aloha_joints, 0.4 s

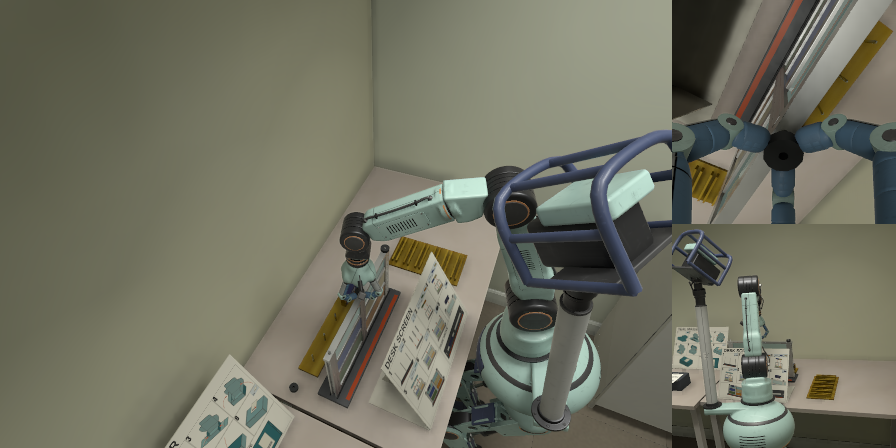R joints -7 4 104 0 62 17, 411 57 259, 0 2 -100, 98 -18 -1, 21, tips 0 -20 131, 16 9 131, -16 8 131. Torso joints 224. Base. Camera 213 721 1266, 24 -65 -72, -96 -27 -8
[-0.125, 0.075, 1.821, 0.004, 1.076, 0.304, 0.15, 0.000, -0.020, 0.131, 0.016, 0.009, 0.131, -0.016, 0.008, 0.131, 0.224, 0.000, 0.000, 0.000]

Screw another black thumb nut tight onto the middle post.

[-0.126, 0.087, 1.838, 0.004, 1.047, 0.306, 0.05, 0.000, -0.014, 0.128, 0.006, 0.003, 0.125, -0.006, 0.004, 0.125, 0.224, 0.000, 0.000, 0.000]
